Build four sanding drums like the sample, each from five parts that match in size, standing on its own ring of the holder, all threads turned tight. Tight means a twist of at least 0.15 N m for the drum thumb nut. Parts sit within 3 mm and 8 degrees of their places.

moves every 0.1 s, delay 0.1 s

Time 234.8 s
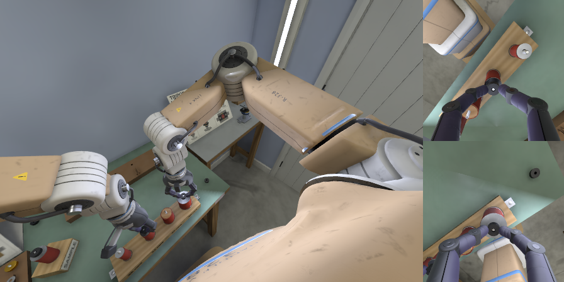C543 R473628309500600501600500500016t500484646i500516646e513528329 L445628282500600500401500515015t500516646i500484646e414524252

R501499499500554500500 L500499498500551500500e502497500
R501499499500554500500 L500499499500551500500e499502500
R500499499500553500500 L500499499500551500500
R500499499500554500500 L501499499500552500500e498502500
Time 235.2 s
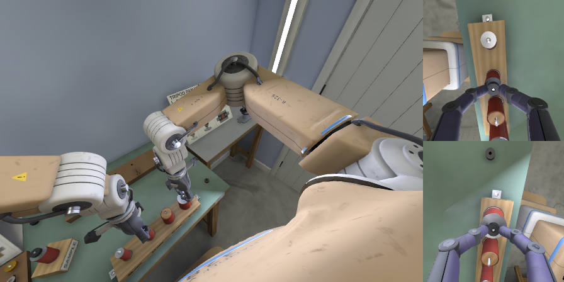C543 R473628309500600500576500435016t500484646i500516646e514532330 L445628281500600500433500574015t500516646i500484646e415522252

R501499499500555500500e499501499 L501499499500552500500
R501499499500554499500 L500499499500551500500e498503500
R501498498500554499500e499502500 L500498498500552500500
R501499499500554500500e499499499 L500499498500551500500e499500500
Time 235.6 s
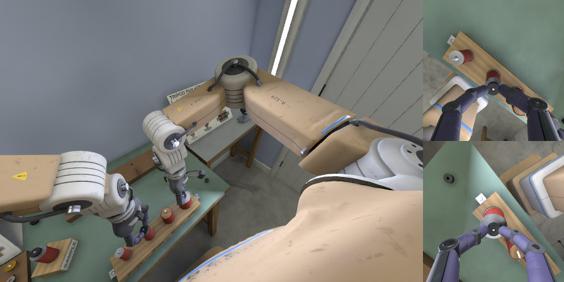C543 R473628309501600500493500400016t500484646i500516646e515534331 L446628282501600500515500599015t500516646i500484646e415523252

R501499499500554500500 L501499499500551500500e498503500
R501499498500554500500e500501500 L500499499500552500500e498504500
R501499498500554500500e500499500 L500499499500552500500
R501499498500554500500 L500499498501551500500e500500500
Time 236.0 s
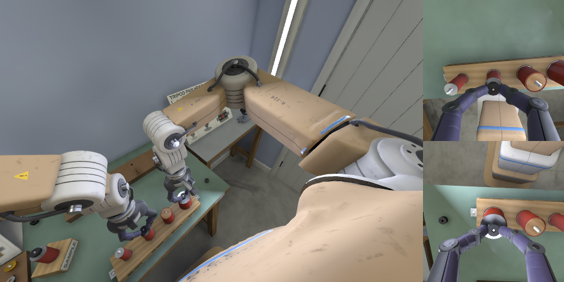C543 R473628309500600500423500436016t500484645i500516646e515534331 L446628282500600499580500560015t500516646i500484646e415523252

R501499499500555500500e500501500 L500499498501552500500e497504500
R501499499500554500500 L500499499500551500500e498503500
R500499498500549500500 L500499499500547500500
R501499498500532500500 L500499499500531500500e500500500
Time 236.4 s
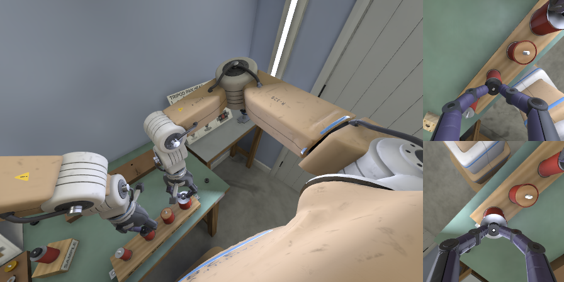C543 R473628309500600499400500503016t500484645i500516646e515534331 L446628281500600500600500496015t500516646i500484646e415523252

R501499499500512500500
hold
L500499499500500500500
hold
hold
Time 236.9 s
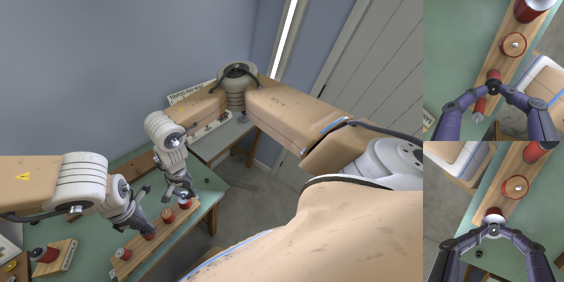C543 R473628309500600499405500531016t500484645i500517646e515536332 L445628282500600500595500469015t500516646i500484646e415523252

Rt500506498i500491497 Lt500494498i500509497
R500499498500496500500t500502499i500497499 L500499498500496500500t500498499i500503499
R500499498500477500500t500499500i500501500e497492497 L500499498500478500500t500501500i500499500
R500499499500457500500t500497500i500503500 L500499499500459500500t500503500i500497500
R500498498500448500500t500497500i500503500 L501499499500451500500t500503500i500496500
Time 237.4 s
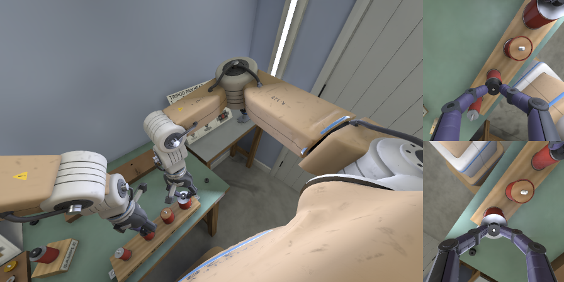C543 R473628309500600499400500508019t500483646i500518646e515534331 L445628281500600499600500491018t500518646i500483646e414523252

R500498498500445500500 L501499499500448500500
R501499499500446500500t500498500i500501500 L501499498500448501500
R501499499500446500500i500501500e496491496 L500499498500448501500t500502500
R500498499500445500500t500498500 L500499499501448500500
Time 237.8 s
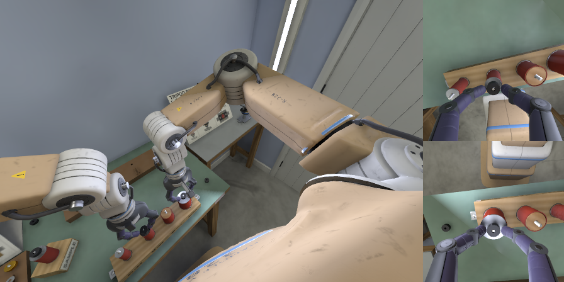C543 R473628309501600499426500432024t500480646i500520646e514531330 L446628281500600499576500564024t500520646i500480646e411528252

R500498499500447500500 L500499499501449500500i500499500
R500499499500446500500e497489495 L501499498500448500500
R500499499500447501500 L501498499500449500500
R501499498500446500500 L500499499500449500500e500504500
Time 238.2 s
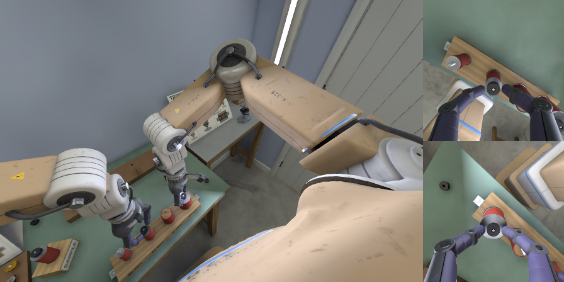C543 R473628309501600500499500400026t500478646i500521646e512526328 L446628281501600500509500600026t500522646i500479646e409534251

R501498499500445500500 L500499499500448500500e500499500
R500498499500446500500 L501499498500448500500
R500499499500447500500 L501499498500449500500e500500500
R500499499500446500500 L500499499500449500500e503498501
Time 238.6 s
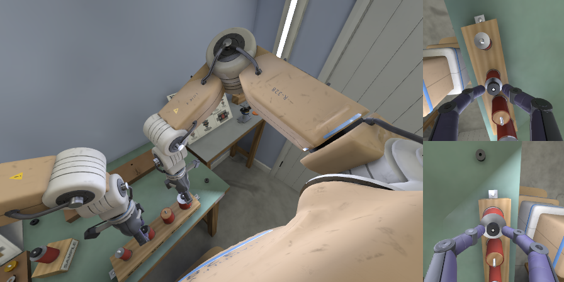C543 R473628309501600500566500424026t500478646i500521646e511522325 L445628281501600501443500582026t500522646i500479646e408535251

R501498499500445501500e499497499 L500498499500448500500e503498500
R501498499500446501500 L501498499500448500500
R501499499500446500500e501503502 L501499499500448500500e501500500
R501498499500446500500 L500499499500448500500
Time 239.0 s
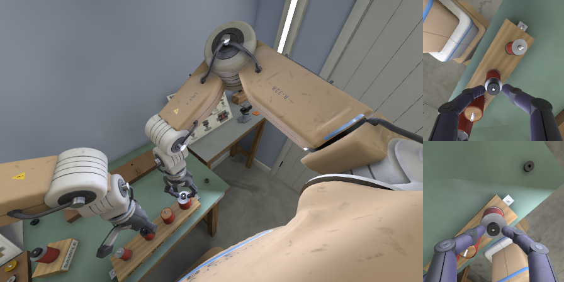C543 R473628309500600500600500506026t500478646i500521646e510520324 L446628282500600500400500509026t500522646i500479646e408535251

R501499499500445500500e501503502 L500499499500448500500e501498500
R500499499500446500500 L501499498500448500500
R500499499500445500500e500503501 L501498499500447500500e500499500
R500498499500445500500 L500499499501447500500e500498500
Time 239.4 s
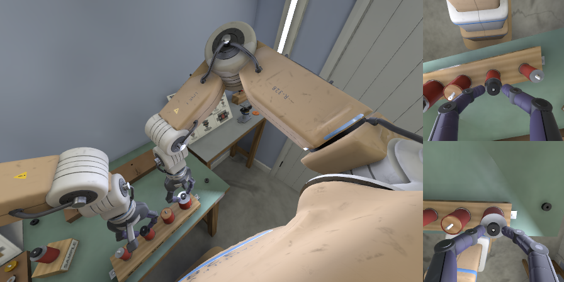C543 R473628309500600500564500577026t500478646i500521646e510520324 L446628281500600500423500436026t500522646i500479646e409535252

R501499499500445500500e501503502 L500499499501448500500
R501499499500446500500 L500499498500449500500e500500500
R501499499500449500500 L501499499500451500500
R500498499500469501500 L501498499500470500500
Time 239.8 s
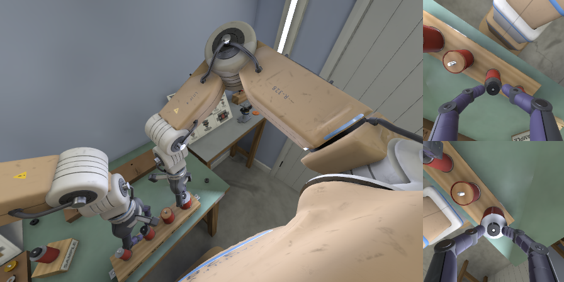C543 R473628309500600500487500599026t500478646i500521646e510520324 L445628282499600500490500401026t500522646i500479646e409535251

R500499498500489500500
R501498499500498500500
R501498499
hold
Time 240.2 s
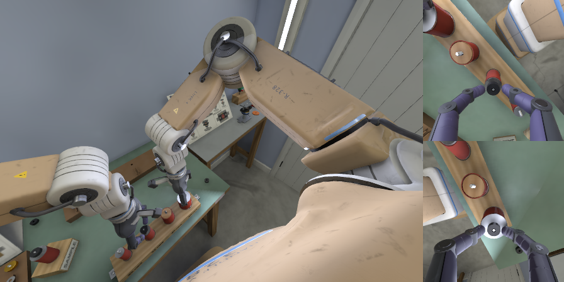C543 R473628309500600500469500595026t500478646i500521646e510518323 L446628281500600500508500400026t500522646i500479646e409536252

Rt500504500i500496500 Lt500495500i500504500
hold
Ri500496500 Li500504500
Rt500504500i500496500 Lt500495500i500504500
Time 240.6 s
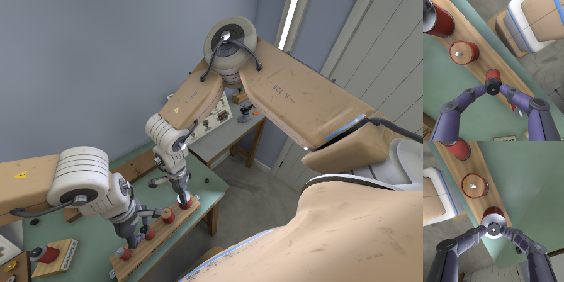C543 R473628309500600499469500595020t500481646i500518646e510518323 L446628281500600500508500400020t500518646i500481646e409536252

Rt500504500i500501500 Lt500501500i500504500
Rt500501500i500501500 Lt500498499i500503499
Rt500502499i500495498 Lt500495498i500508497
Rt500504498i500488496 Lt500490496i500512495
R500499499500504500500t500508497i500486495 L500499499500503500500
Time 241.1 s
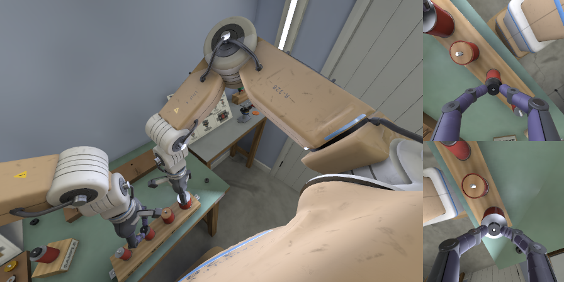C543 R473628309500600499469500595019t500483646i500519646e510518323 L445628282500600500507500400017t500517646i500483646e409536252

R500499499500523500500i500488496 L500499499500521500500t500491497i500512496
R501499499500543500500 L501498499500541500500e504490501
R501499498500552500500 L501498498500550500500
R500499498501553500500 L500499499500551500500
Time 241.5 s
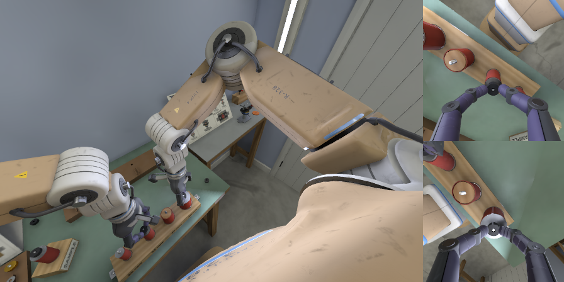C543 R473628309500600499503501600016t500484645i500516646e511520325 L446628282499600500475500403015t500516646i500484646e409534252

R500499499501554500500i500488496 L500499499500552500500e504489500
R500499499500555500500 L500498499500552500500
R501499499500555500500 L501499499500552500500
R501499499500553500500 L501499499500551500500e505489500
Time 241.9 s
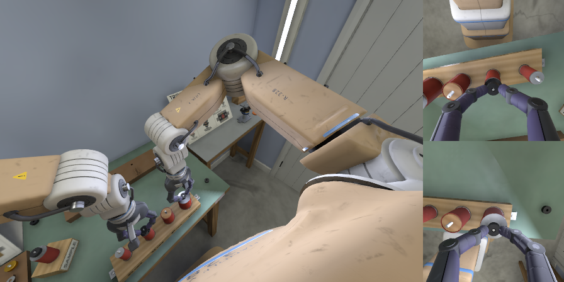C543 R473628309499600500575500566016t500484645i500516646e512525328 L445628282499600500414500449015t500516646i500484646e411529252

R500499498500554500500 L500499499500552500500
R500499498500554500500 L500499499500551500500
R500499499500555500500e500509502 L501499499500552500500
R501499498500554500500 L501499499500552500500e505495501
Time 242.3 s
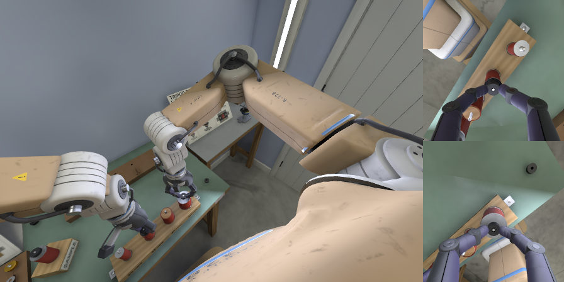C543 R473628309499600500600501491016t500484646i500516646e514530330 L445628282500600501403500523015t500516646i500484646e414524252

R501499498500555500500 L500499499500552500500e501499500
R500499499500555499500 L500499498500552500500e499503500
R500499499500554499500 L500499498500551500500
R500499498500555500500e499502499 L500499499500552500500e501502501
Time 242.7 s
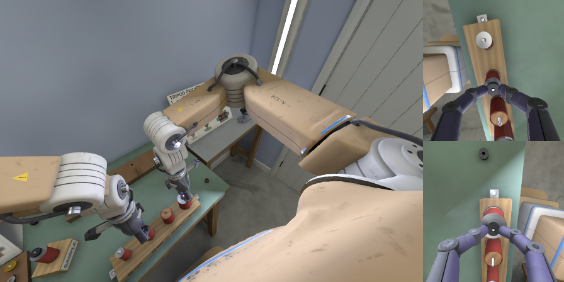C543 R473628309500600500561500421016t500483646i500516646e514533331 L445628281500600500447500585015t500516646i500484646e415523252

R501499499500553500500 L501499499500551500500
R501499499500553500500e499499499 L500499498500551500500e499501500
R501499499500555500500e498498499 L500499498500552500500e498504500
R500499499500554500500 L500499499500551500500e498503500
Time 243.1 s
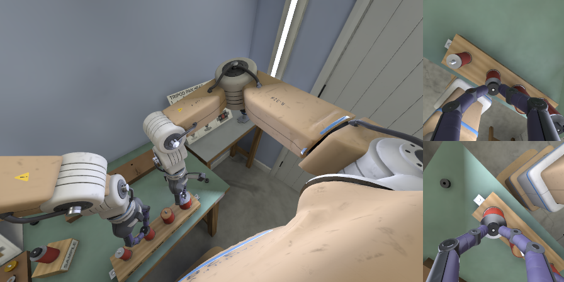C543 R473628309500600500483500401016t500483646i500516646e515534331 L445629281501600500524500597015t500516646i500484646e415523252

R500499499500554500500e499501500 L500499499500552500500e500501500
R501499499500555500500 L500499498500553500500e502501501
R501499498500555500500e500503500 L500499498500552500500e499501500
R501499499500554500500e500500500 L500499499500552500500
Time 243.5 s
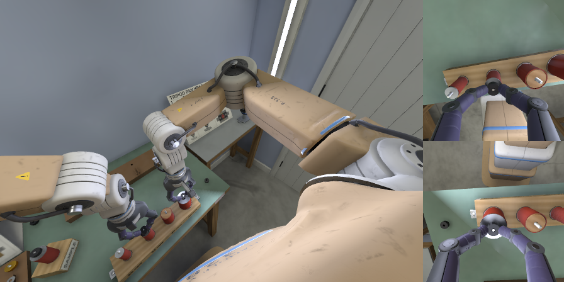C543 R473628309500600500416500445016t500483646i500516646e515534331 L445629282500600499585500552015t500516646i500484646e415523252

R501499499500553500500 L500499499500551500500e501502501
R501499498500550500500 L500499499501547500500
R500500498500533500500 L500499499500531500500
R500499499 L500499499500511500500
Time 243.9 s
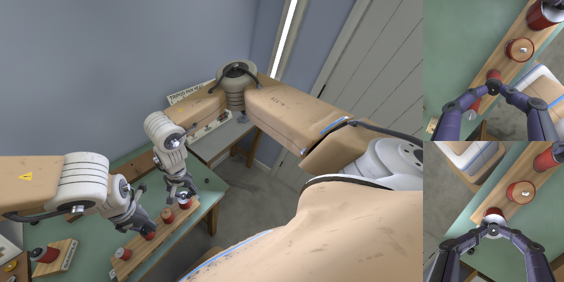C543 R473628309500600500401500513016t500484646i500516646e515536331 L446629282500600499599500488015t500516646i500484646e416523252

hold
hold
Rt500506498i500491497 Lt500494498i500509497
R500499498500496500500t500502499i500497499e498497498 L500499499500496500500t500498499i500503499
